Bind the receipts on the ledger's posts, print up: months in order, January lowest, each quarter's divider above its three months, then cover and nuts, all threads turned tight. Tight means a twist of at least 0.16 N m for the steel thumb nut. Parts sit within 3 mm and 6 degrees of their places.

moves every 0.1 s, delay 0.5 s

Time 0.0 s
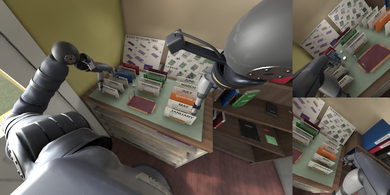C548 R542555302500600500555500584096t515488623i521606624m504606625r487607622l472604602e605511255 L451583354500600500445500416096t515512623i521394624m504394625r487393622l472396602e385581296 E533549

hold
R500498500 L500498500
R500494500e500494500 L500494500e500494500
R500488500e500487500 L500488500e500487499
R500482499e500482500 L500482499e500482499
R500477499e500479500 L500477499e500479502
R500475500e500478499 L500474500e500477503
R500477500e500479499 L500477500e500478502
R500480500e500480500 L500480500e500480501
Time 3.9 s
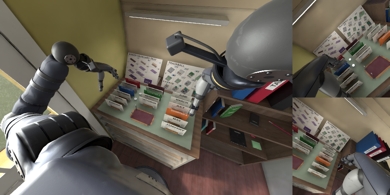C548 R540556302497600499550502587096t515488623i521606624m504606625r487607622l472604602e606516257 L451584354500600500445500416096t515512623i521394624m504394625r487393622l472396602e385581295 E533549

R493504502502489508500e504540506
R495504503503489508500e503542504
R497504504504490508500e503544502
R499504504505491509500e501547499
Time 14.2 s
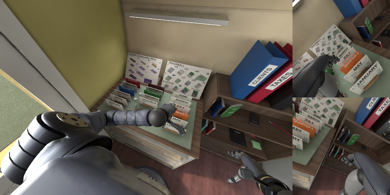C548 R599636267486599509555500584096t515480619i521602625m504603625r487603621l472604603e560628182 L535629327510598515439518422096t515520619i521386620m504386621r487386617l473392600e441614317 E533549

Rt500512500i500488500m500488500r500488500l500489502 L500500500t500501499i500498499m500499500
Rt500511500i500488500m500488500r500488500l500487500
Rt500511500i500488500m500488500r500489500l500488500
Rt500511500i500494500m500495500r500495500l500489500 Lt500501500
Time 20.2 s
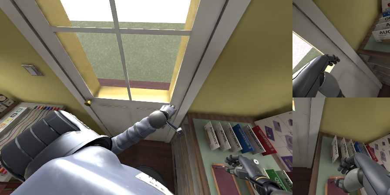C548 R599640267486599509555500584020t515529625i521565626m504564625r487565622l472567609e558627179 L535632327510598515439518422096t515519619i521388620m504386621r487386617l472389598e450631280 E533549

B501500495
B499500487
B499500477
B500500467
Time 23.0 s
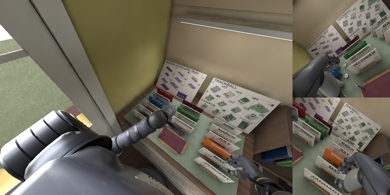C548 R599639267486599509555500584020t515529625i521565626m504564625r487565622l472567609e558627180 L536632327509598515439517423096t515519619i521388620m504386621r487386617l472389598e450631281 E533549

hold
hold
hold
E499500
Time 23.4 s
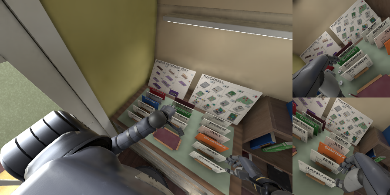C548 R599640267486599509555500584020t515529625i521565626m504564625r487565622l472567609e558627180 L536632327509598515439517423096t515519619i521388620m504386621r487386617l472389598e450631282 E533549

E483503
E455508
E422513
E400517
E397517
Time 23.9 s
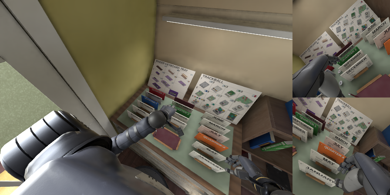C548 R599639267486599509555500584020t515529625i521565626m504564625r487565622l472567609e559627180 L535632327510598515439517423096t515519619i521388620m504386621r487386617l472389598e450631281 E533549

E415514
E448509
hold
hold
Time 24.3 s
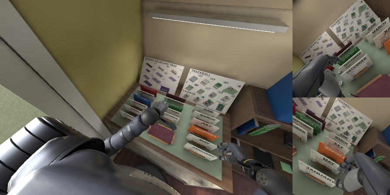C549 R592639283485599507541500591020t515529625i521565626m504564625r487565622l472567609e566627190 L520632332507598516451517414096t515519619i521388620m504386621r487386617l472389598e443630273 E524550

hold
hold
hold
hold
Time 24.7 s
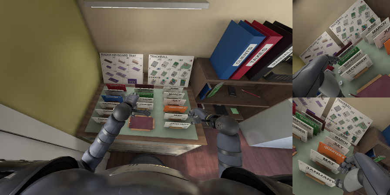C553 R567638315483599500504500600020t515529625i521565626m504564625r487565622l472567609e577626219 L482631333501598518487517402096t515519619i521388620m504386621r487386617l472389598e432629250 E502554

R503508499 L495500505e491498507
R505517497500501500500 L489500512e486496511
R504528497 L479501522500499500500e486495513
R502535499500501501500 L472502530500498500500e485494515
R501531500 L468502534500498499500
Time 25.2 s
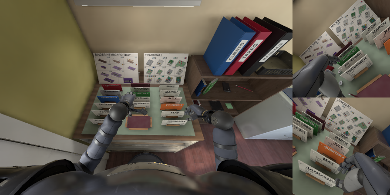C553 R565638317483599500501500600020t515529625i521565626m504564625r487565622l472567609e578626222 L479631332500598518490517402096t515519619i521388620m504386621r487386617l472389598e431629248 E500554

R501522500 L466501536500498499500
R500511500 L465501537500498500500
L466502537500498500500
L466502536501498500500
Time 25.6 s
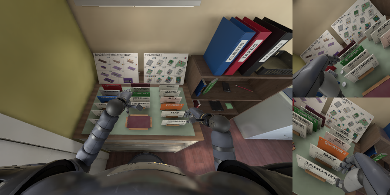C553 R566647316483599500501500600020t515529625i521565626m504564625r487565622l472567609e576625217 L472631340500598517491517402096t515519619i521388620m504386621r487386617l472389598e427628252 E500554

R500500500 L466501536501498499500
L467501535500498499500
L470501532500498500500
L478501523
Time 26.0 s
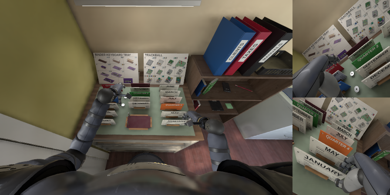C553 R566655316482598500502500600020t515529625i521565626m504564625r487565622l472567609e575625214 L457632356500599517494517402096t515519619i521387620m504386621r487386617l472389598e420624260 E500554

L486500514501499500500
L493499507
hold
hold
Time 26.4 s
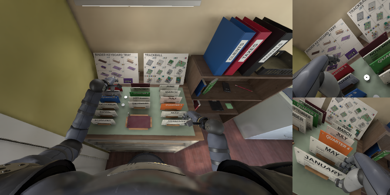C553 R566655316482598500502500600020t515529625i521565626m504564625r487565622l472567609e575625214 L443633371501599516497516401096t515519619i521387620m504386621r487386617l472389598e415620269 E500554

hold
hold
Rt500505500i500495500m500496500r500496500l500495500
Rt500506500i500494500m500495500r500495500l500494500
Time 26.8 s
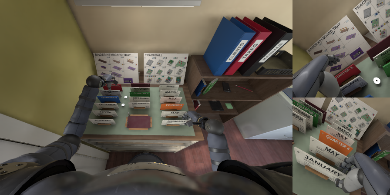C553 R566655316482598500502500600020t515529625i521565626m504564625r487565622l472567609e574625214 L438633377501599517498517401096t515519619i521387620m504386621r487386617l472389598e414617273 E500554

Ri500494500m500495500r500495500l500494500
Rt500505500i500494500m500495500r500495500l501494500
Rt500505500i500494500m500495500r500495500l501494500
Rt500505500i500493500m500495500r500495500l500494500
Rt500505500m500495500r500495500l500495500
Rt500503499i500496499m500499500r500493500l500495500
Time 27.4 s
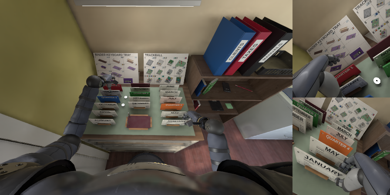C553 R566655316482598500502500600013t515533625i521561626m504561625r487561622l472563609e574625214 L438633377500598517498517402096t515519619i521387620m504386621r487386617l472389598e414617273 E500554

Rt501509496i500494497m500499498
Rt501514494i499492496m500498498
R500499500t501516494i499492496m500497498
R500492500t501514495i499491496
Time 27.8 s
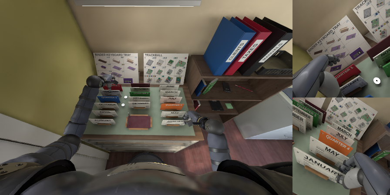C553 R566655316482598500502500600002t515538625i521555626m504555626r487555622l472556610e574625214 L438633377500598517498517402096t515519619i521387620m504386621r487386617l472389598e414617273 E500554

R500483501
R500469503m501496498
R500457505
R500451508
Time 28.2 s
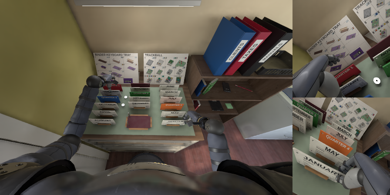C553 R566655316482598500502500600000t515539624i521554626m504555625r487549622l472551610e574625214 L438633377500598517498517402096t515519619i521387620m504386621r487386617l472389598e414617273 E500554

R499452512
R496463526498500500500e509504556
R493477540496500500500e504502566 L501500500
R492487549496500500500e501497565 L508500498503500500500
